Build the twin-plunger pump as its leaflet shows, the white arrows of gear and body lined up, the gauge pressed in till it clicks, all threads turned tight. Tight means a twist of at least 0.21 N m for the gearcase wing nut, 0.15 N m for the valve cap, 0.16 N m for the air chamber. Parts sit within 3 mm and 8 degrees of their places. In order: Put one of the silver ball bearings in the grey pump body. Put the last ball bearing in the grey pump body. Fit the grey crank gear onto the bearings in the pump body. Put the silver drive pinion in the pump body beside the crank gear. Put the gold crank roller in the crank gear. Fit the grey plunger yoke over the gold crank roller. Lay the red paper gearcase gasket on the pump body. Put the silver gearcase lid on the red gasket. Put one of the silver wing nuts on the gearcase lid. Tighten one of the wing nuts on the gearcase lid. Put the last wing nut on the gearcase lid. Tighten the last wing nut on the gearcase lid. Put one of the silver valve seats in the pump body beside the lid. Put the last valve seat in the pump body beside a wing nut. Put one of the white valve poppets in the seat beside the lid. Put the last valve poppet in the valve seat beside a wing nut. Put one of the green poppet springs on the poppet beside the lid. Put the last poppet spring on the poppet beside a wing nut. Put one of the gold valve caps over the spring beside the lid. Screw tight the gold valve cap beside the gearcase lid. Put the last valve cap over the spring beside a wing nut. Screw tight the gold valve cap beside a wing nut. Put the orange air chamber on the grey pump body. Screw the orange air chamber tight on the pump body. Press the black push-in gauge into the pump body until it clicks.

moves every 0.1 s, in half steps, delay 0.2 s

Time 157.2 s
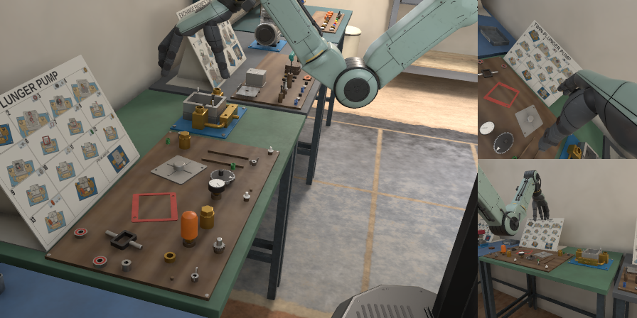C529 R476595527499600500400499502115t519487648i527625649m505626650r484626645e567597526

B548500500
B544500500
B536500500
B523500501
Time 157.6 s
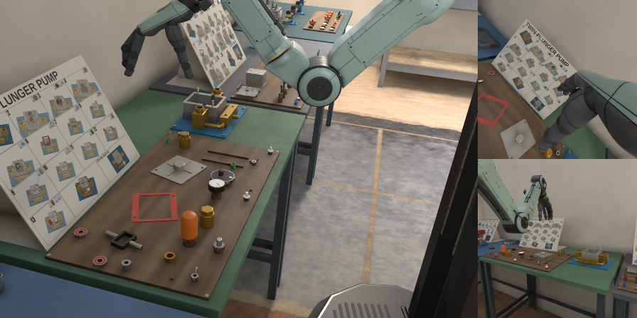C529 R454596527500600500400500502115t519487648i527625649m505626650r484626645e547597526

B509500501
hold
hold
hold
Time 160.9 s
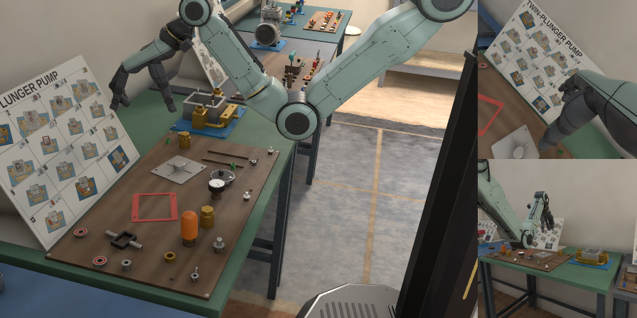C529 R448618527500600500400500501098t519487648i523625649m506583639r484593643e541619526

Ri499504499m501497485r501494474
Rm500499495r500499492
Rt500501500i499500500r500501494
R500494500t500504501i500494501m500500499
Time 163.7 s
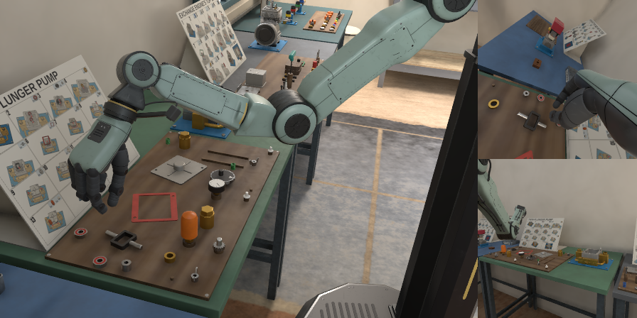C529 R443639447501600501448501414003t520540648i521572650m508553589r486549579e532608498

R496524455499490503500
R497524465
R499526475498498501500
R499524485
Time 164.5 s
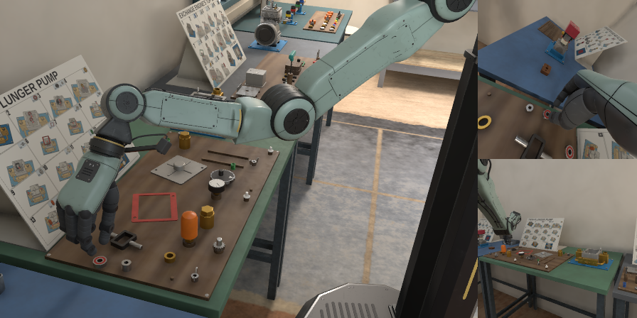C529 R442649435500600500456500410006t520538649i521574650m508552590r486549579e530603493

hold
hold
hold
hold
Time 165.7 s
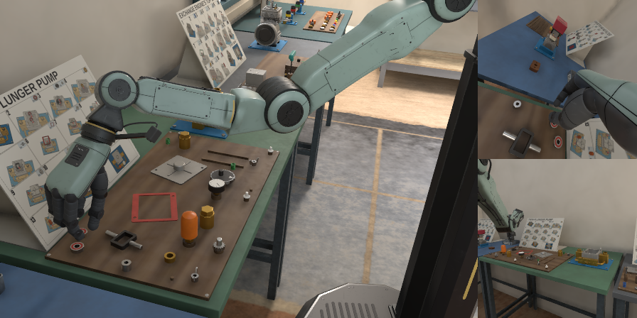C529 R432645442500600500446500416006t520538649i521574650m508552590r486549579e526598495

R485528510
R495524504501502502500
R500514500501502502500
R500504500
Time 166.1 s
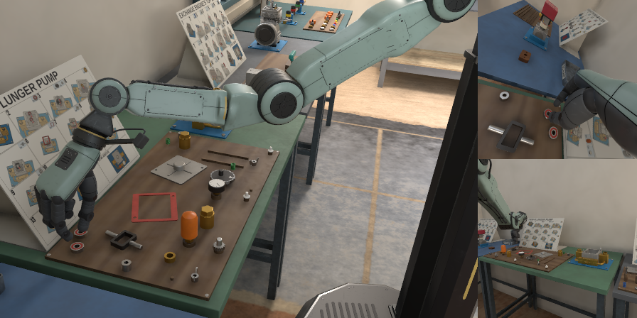C529 R428650445501600500441500419006t520538649i521574650m508552590r486549579e524596496

hold
hold
R499508503
R499516503
R498520501
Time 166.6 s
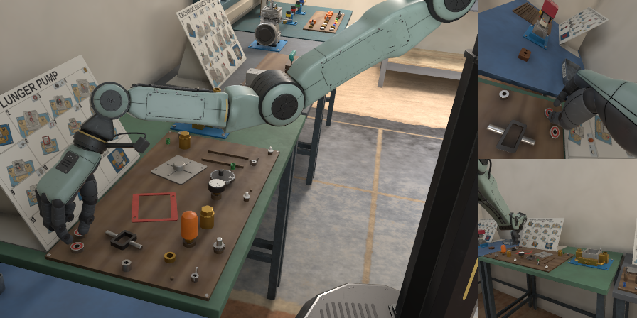C529 R428651445500600500441500420006t520538649i521574650m508552590r486549579e524597496

R500520500
R500516500
R500512500
hold
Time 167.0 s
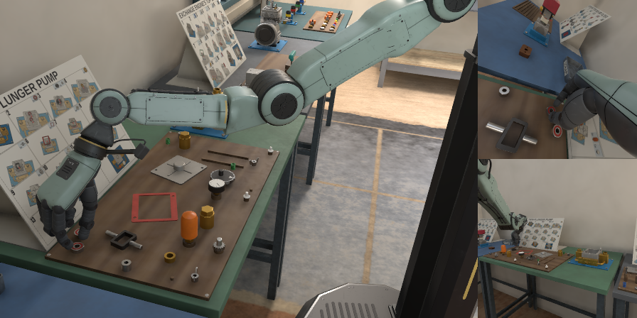C529 R428655445500600500441500420006t520538649i521574650m508552590r486549579e524597496

hold
Rt500502500i500502500
Rt500505500
R500502500t500501500
Rt500505499i500494499m500500498r500500499
Rm500500497r500500498
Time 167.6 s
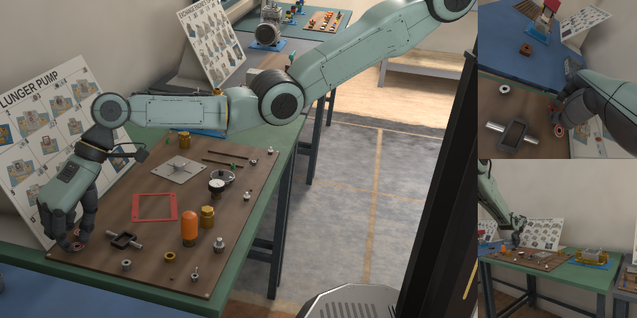C529 R428656445500600500441500420005t520540649i521575650m508552590r486549579e524597496

Rm500500496r500500497
Rt501506498i501495499m500500497r500500497
Rt501506498i501495499m500500497r500500497
Rt501506498i501495499m500500497
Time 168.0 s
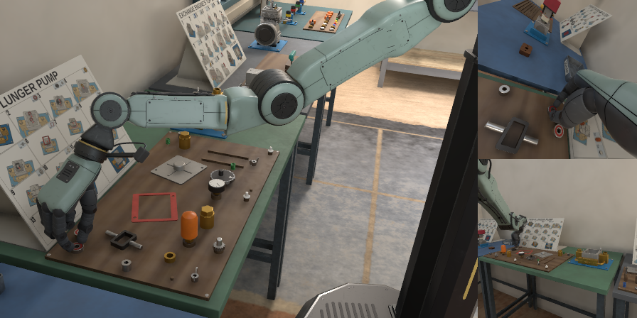C529 R428656445500600500441500420000t520543648i522570649m508553586r486549577e524597496

Rt500505499i500495499r500501498
Rt500506498i501494498m500500498r500501498
Rt500507498i501493498m500500498r500501498
Rt500508497i501493497m500500498r500500498
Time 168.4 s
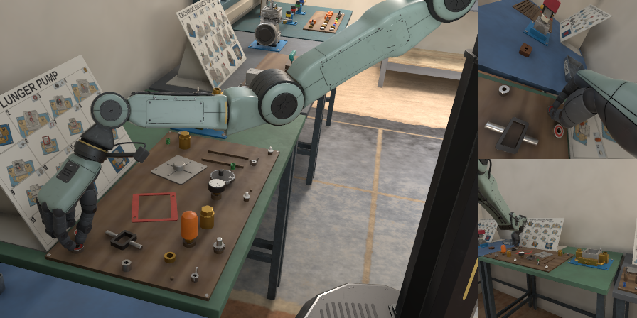C529 R428656445500600500441500420000t520546647i522568649m508553582r486550573e524597496

R503502501t501509497i502492497m500500498
R503500501t501510496i502491496r500500498
R500494500t501511496i502489496m500500498
R500488500t501512496
R500480500t501513495i501487495m500501498r500501499
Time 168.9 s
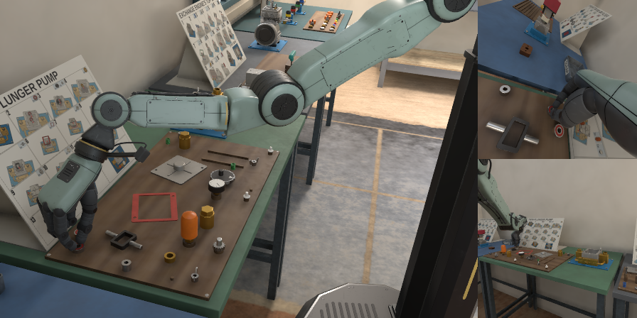C529 R428656445500600500441500420000t520546647i522568649m508553581r486550571e524597496

R500480500t501514495i502487495r500501499
R500486500t502515495i503486495m500501498r500501498
Rt502516494i503485494
Rt502517494i503484494m500500498
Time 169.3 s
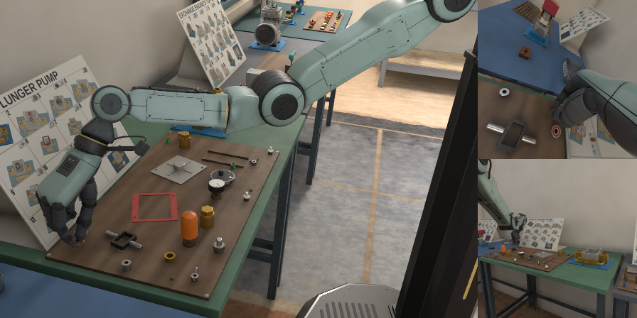C529 R428652445500600500441500420000t520546647i522568649m508554578r486551570e524597496

Ri502483493r500500499
R498498501
R500492500
R501484502
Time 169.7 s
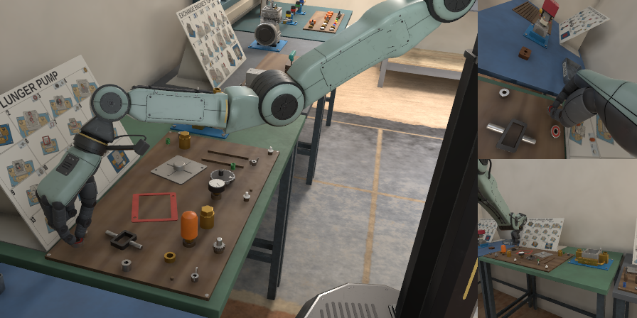C529 R428652445500600500441500420000t520546647i522568649m508554576r486551568e524597496

R503476507
R503472514
R505472524
R506472534
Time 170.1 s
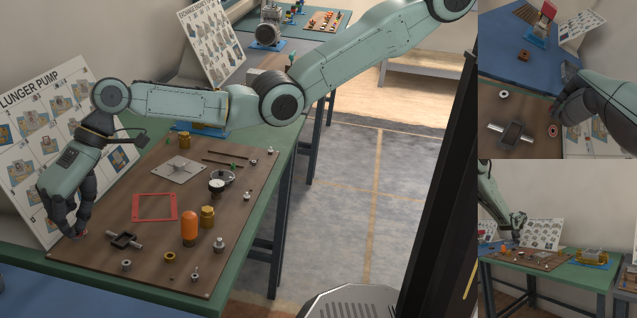C529 R428648447500600500441500420000t520547647i522568649m508554576r486551568e525598497

R508478544
R508482550
R508486557
R509492559
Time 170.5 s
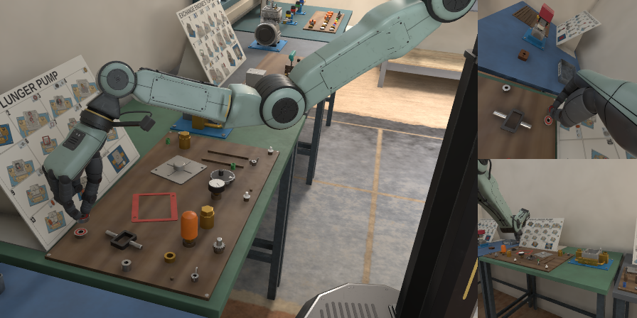C529 R430643454500600500441500420000t520547647i522568649m508554576r486551568e526601500

R510496560
R510496560
R512498562
R511498562
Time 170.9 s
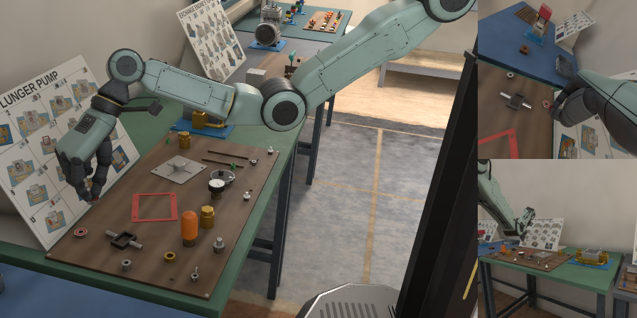C529 R432641467500600500441500420000t520547647i522568649m508554576r486551568e528605507

R510500560
R510498560
R510498560
R510498560
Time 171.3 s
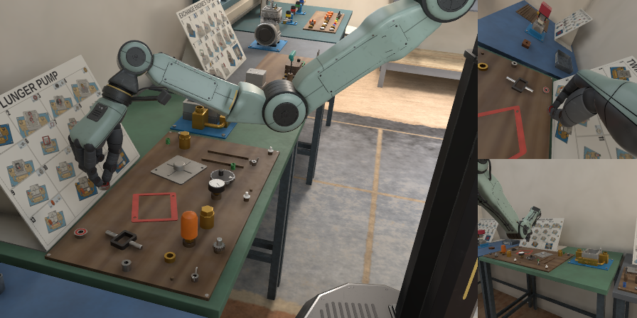C529 R435641482500600500441500420000t520547647i522568649m508554576r486551568e530609515

R510498560
R510498560
R512498560
R511498562
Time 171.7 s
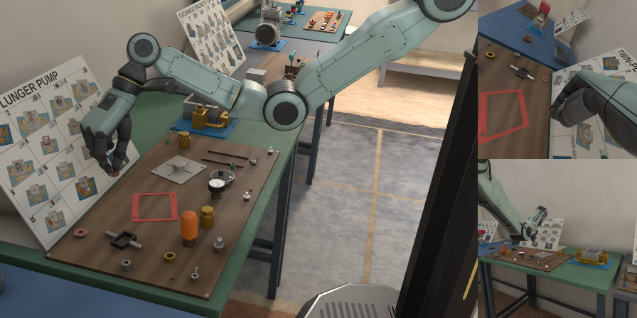C529 R437640494500600500441500420000t520547647i522568649m508554576r486551568e532611520

R511500562
R510500560
R510498560
R512496560
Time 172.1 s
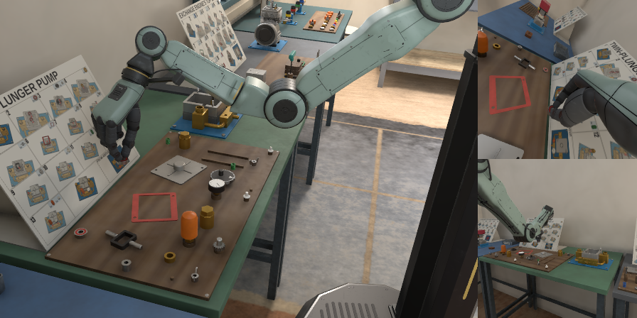C529 R439640509500600500441500420000t520547647i522568649m508554576r486551568e533612528

R512498560500498500500
R512498560
R514498561
R514498561502498499500
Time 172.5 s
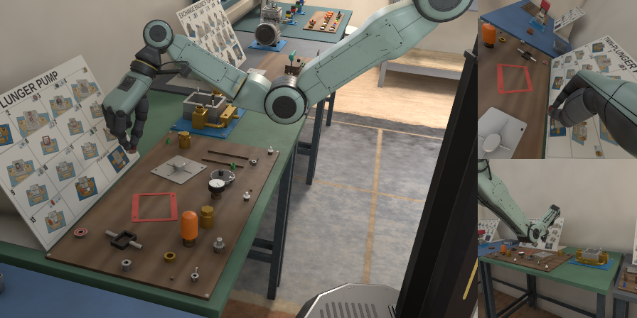C529 R442640521500600500441499419000t520547647i522568649m508554576r486551568e534613533

R516498558502496499500
R516498558
R516498560499498498500
R516498560499496498500
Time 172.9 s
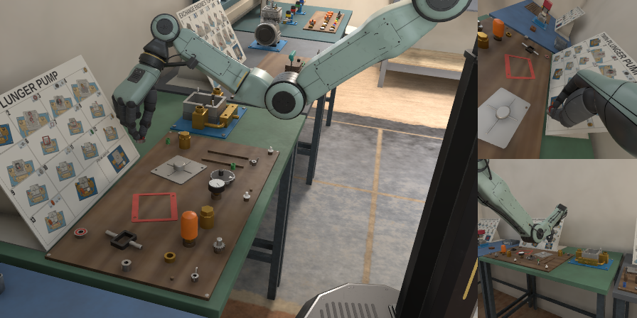C529 R445639536500600500443500418000t520547647i522568649m508554576r486551568e536612541

R517498558500496500500
R520500559500496500500
R520498559
R519498557502496499500
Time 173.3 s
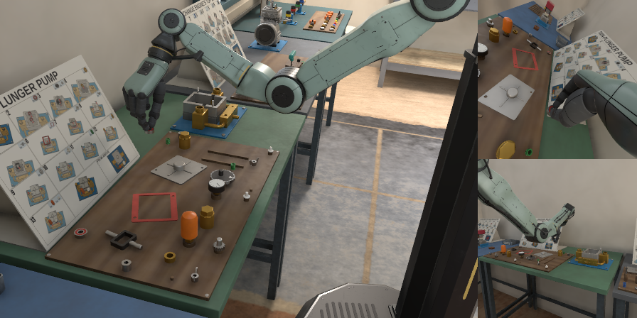C529 R449639549500600500445499416000t520547647i522568649m508554576r486551568e537611548

R519498557502496499500
R520498559
R520498559500496500500
R522498558
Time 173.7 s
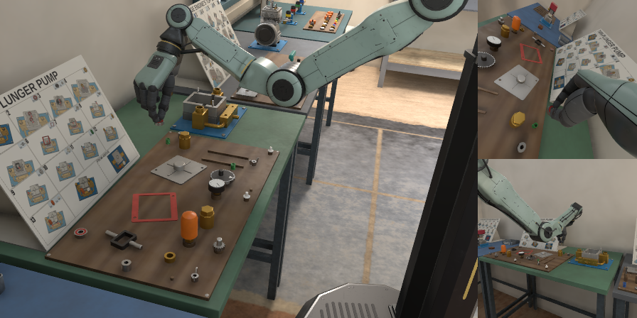C529 R454639562500600500447500415000t520547647i522568649m508554576r486551568e538609555

R520498559499496498500
R519498557
R519496557502496499500
R522498558502496499500
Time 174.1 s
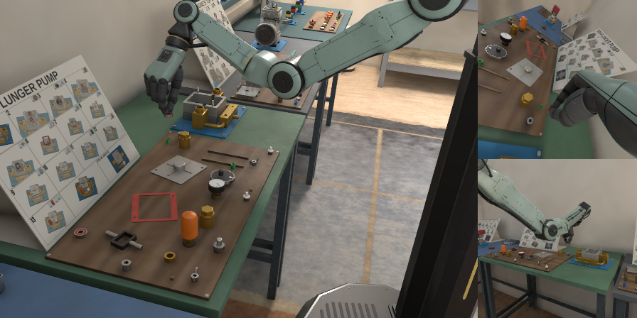C529 R458638573500600499449499414000t520547647i522568649m508554576r486551568e539607560

R520498559500496500500
R520498559
R520498559502498499500
R520496559502496499500
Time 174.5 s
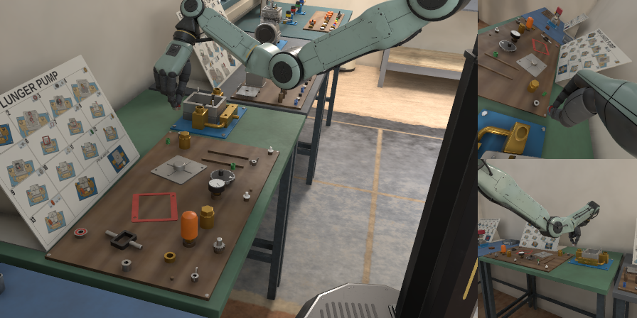C529 R463638588500600499452499412000t520547647i522568649m508554576r486551568e540602569

R521498556
R519498557500498500500
R519500557500498500500
R520502559
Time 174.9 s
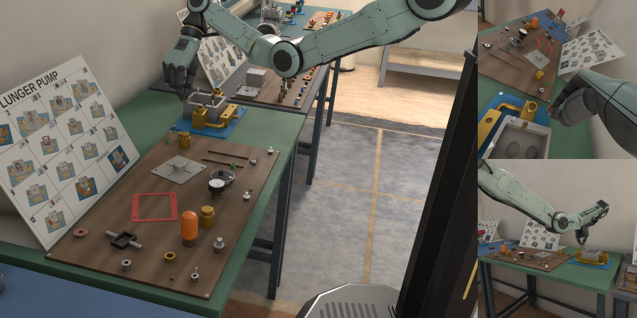C529 R467638600500600499454500411000t520547647i522568649m508554576r486551568e541597576

R521506556502498499500
R520510552
R514516542
R509524531501498502500
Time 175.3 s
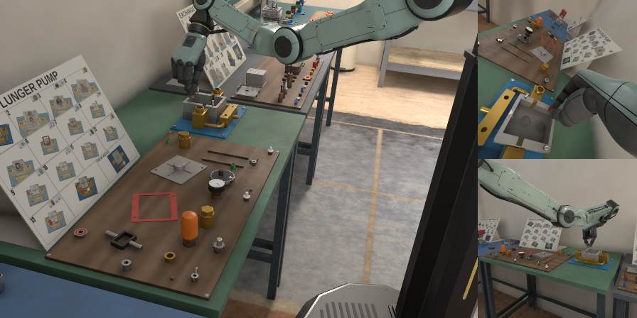C529 R472639613500600500455500411000t520547647i522568649m508554576r486551568e542589583

R506528517
R502530506
R500526500
R499520498
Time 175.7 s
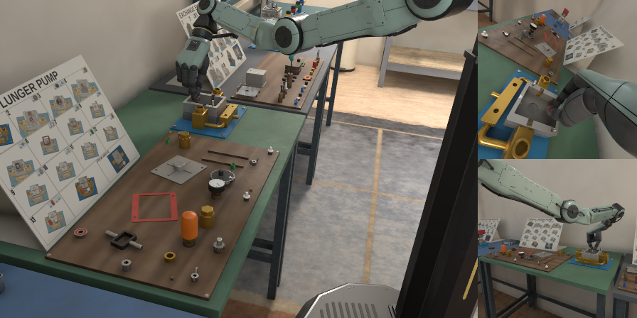C529 R473645617500600500456499410000t520547647i522568649m508554576r486551568e542586586

R500510500
R500504500
hold
hold
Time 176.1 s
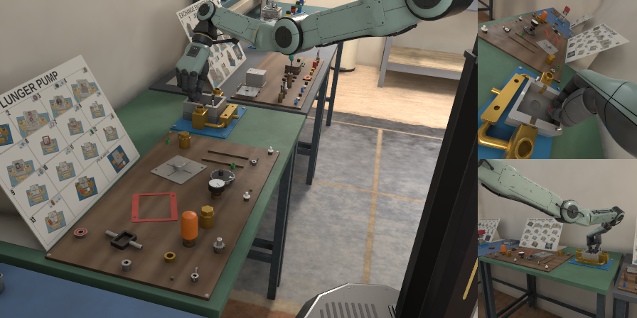C529 R473648617500600500456500410000t520547647i522568649m508554576r486551568e542586586

hold
R501502497
R501504497
R501504497
R502504499
R500506500
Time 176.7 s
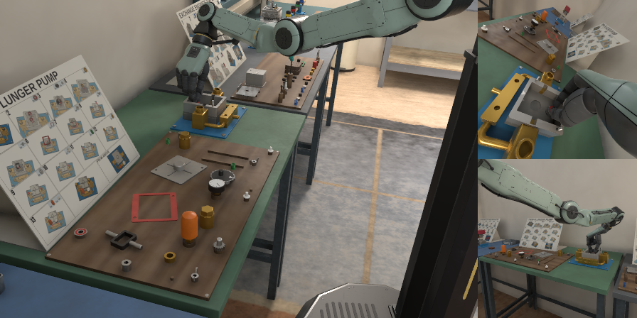C529 R473649617500600500456500410000t520547647i522568649m508554576r486551568e543587586

R500506500
R500504500
R500504500
hold
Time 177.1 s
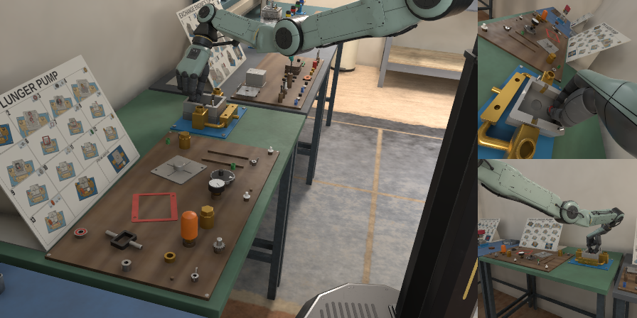C529 R473650617500600500456500410000t520547647i522568649m508554576r486551568e543587586

R500502500
hold
hold
Rm500500499r500501499
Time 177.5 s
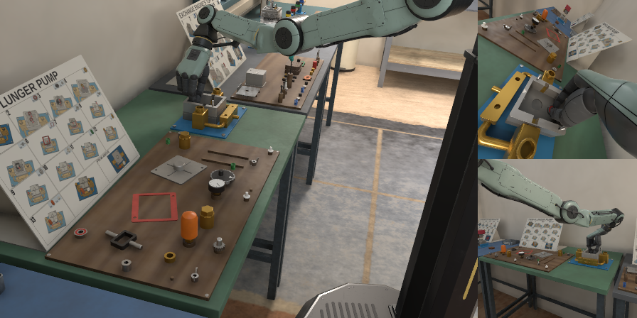C529 R473651617500600500456500410000t520547647i522568649m508554576r486552568e542587586

Rt501511496i502488496m500500502r500499502
Rt500501499i500498499m500496505r500497507
Rt499493501i499504501m500499511r500499509
Rt499492501i499505501m500500510r500500508
Ri499506502m500501507r500499506
R500498500i499506502
R500484500m499500502
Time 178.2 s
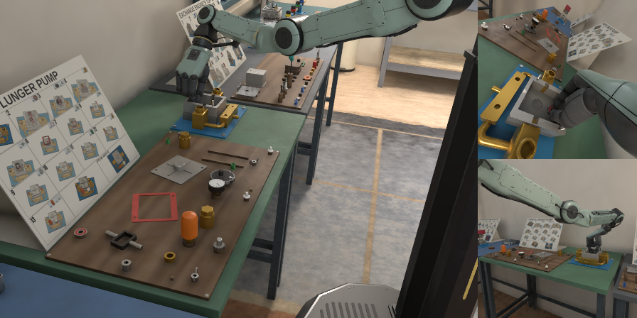C529 R473651617500600500456500410002t519540648i521571650m508552587r486550577e542587586

R499466496
R497452486i500500499
R493446471i500498499
R487458447499502498500
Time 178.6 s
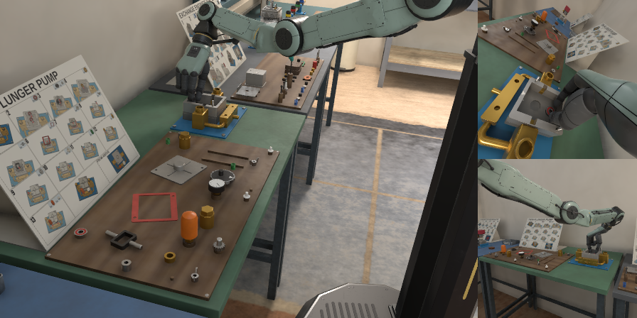C529 R473647617499600500456500410006t519539648i521575651m508552589r486548580e543587585

R479472427499506498500t500501500
R472486408500510500500
R469496394500512500500
R467504384497516499500
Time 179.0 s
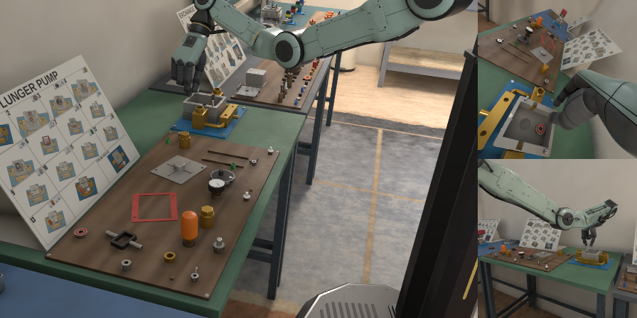C529 R469637604500600501453500412005t519539648i521573650m507552590r486548580e543599576

R466508380497518499500
R466508380498520501500
R466508382498522501500
R467508384498522501500
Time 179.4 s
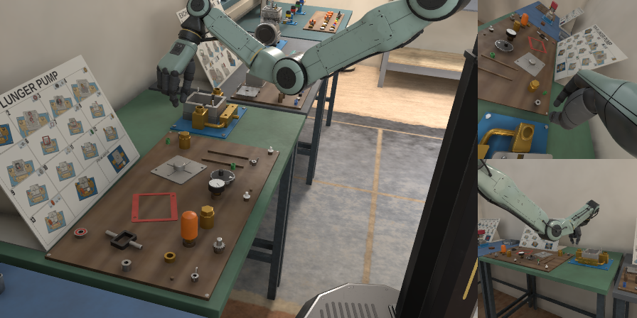C529 R462638579500600501442501418004t519539648i521573650m507552590r486548580e543611560

R467508384498522501500
R466508382500524500500
R466506382500524500500
R469506383499524503500
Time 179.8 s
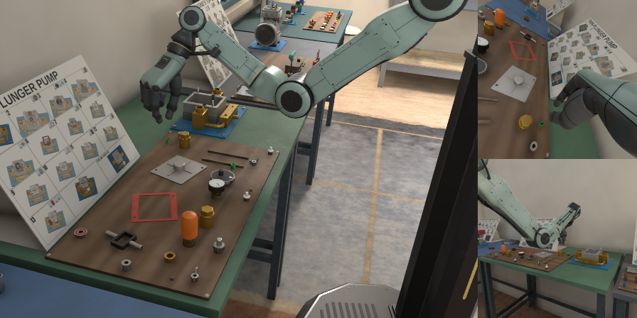C529 R455639553500600500429500430004t519539648i521573650m507552590r486548580e544618545

R467506384499524503500
R467508384500524500500
R466506382500524500500
R467506384499524503500
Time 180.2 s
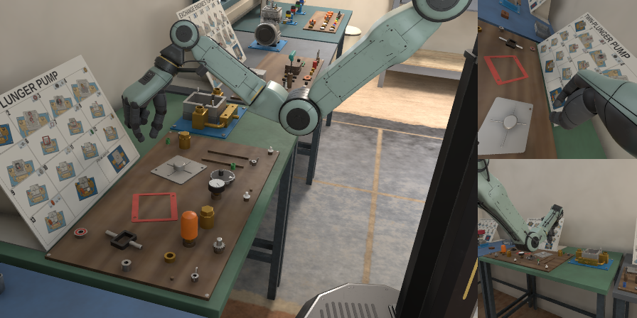C529 R447641527501600500417501444004t519539648i521573650m507552590r486548580e544622531

R467506384499522503500
R467508384501522502500
R466506382501520502500
R466506382501518502500
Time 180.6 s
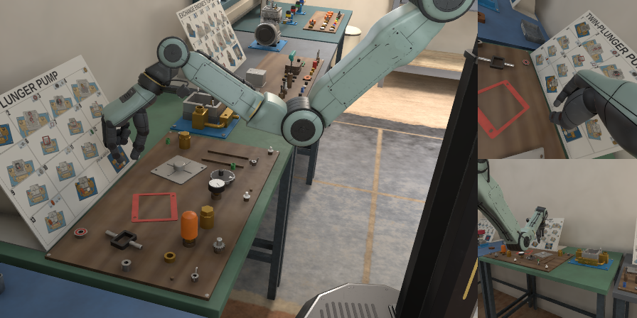C529 R440642501501600500408501460004t519539648i521573650m507552590r486548580e542621518

R465508385501516502500
R467508390499514503500
R471510400499510503500
R475516417501506502500
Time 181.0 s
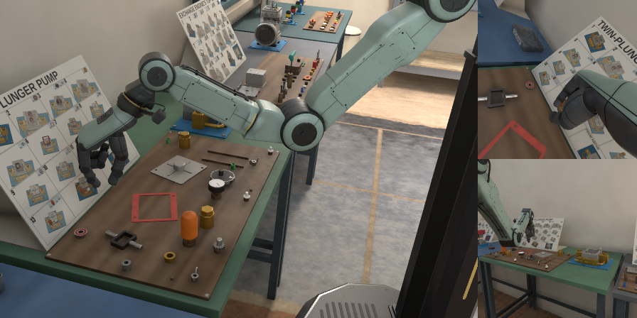C529 R432644476501600500404501473004t519539648i521573650m507552590r486548580e538615504

R479520433
R488524456
R494526479
R498520494
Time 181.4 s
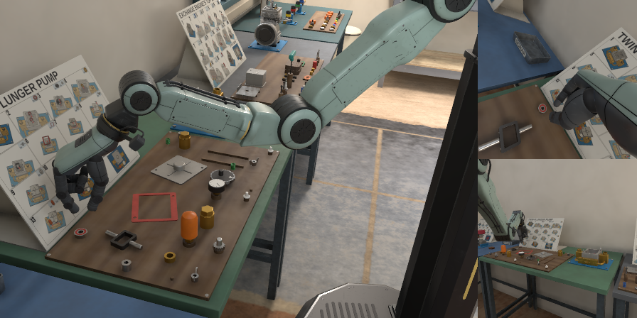C529 R428647459501600500403501477004t519539648i521573650m507552590r486548580e535610497

R498510501
hold
hold
Rt500499500
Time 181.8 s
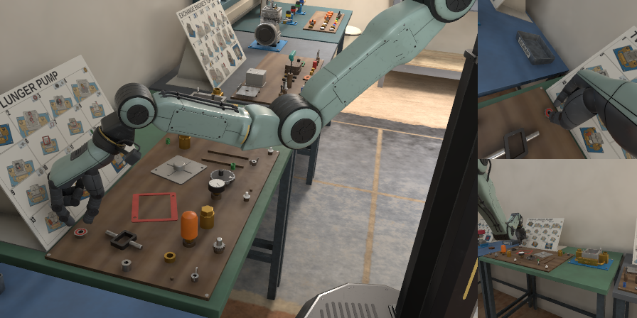C529 R427651457500600500403500477004t519539648i521573650m507552590r486548580e535610496

R501506502
R501514502
R501520502
R500520500
R500516500
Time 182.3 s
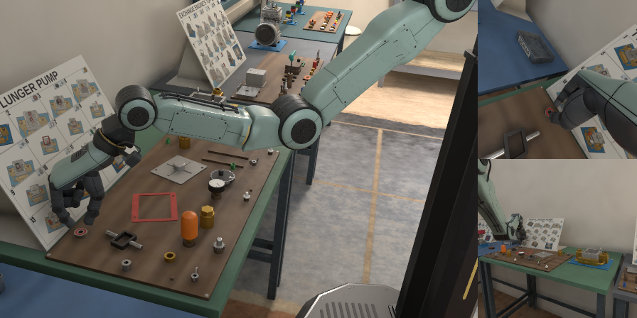C529 R427653457500600500403500477005t519539648i521573650m507552590r486548580e535610496

R500510500498498501500
hold
hold
hold
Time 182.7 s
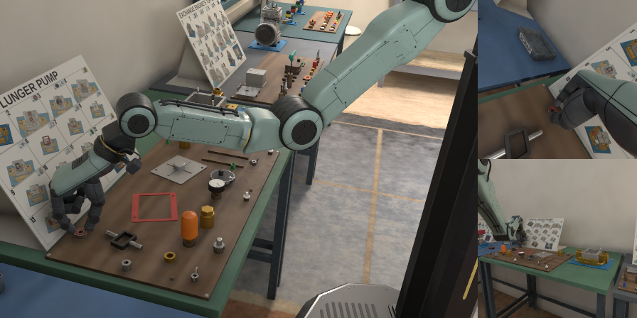C529 R427656457500600500403500476005t519539648i521573650m507552590r486548580e536611496

R500502500i500498500
Rt500504500i500495500
Ri500499500
Ri500501500
Rt500504500
Rt500505500
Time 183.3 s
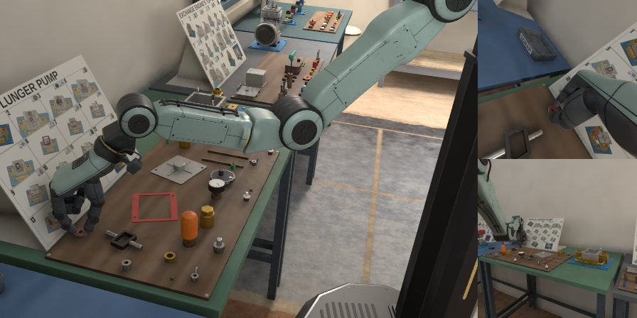C529 R427656457500600499403500476003t519541649i521573651m507552590r486548580e536611496

hold
Rt501505500
Rt501506500
Rt500506500
Rt501505498i501494498
